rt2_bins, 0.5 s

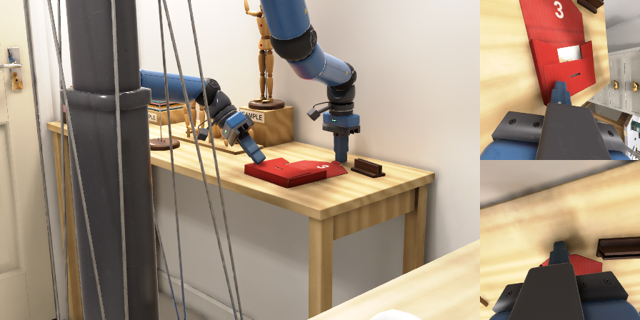R 567 -173 15, 2 -1 -100, -32 -95 0, 0. L 367 -36 41, 6 -68 -73, -58 -62 53, 0. Base. Camera -1030 -946 470, 80 55 -25, 57 -82 -2

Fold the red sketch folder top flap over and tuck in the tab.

0 120 130 132 128 128 128 255 128 128 128 128 128 128 255 128 128 128
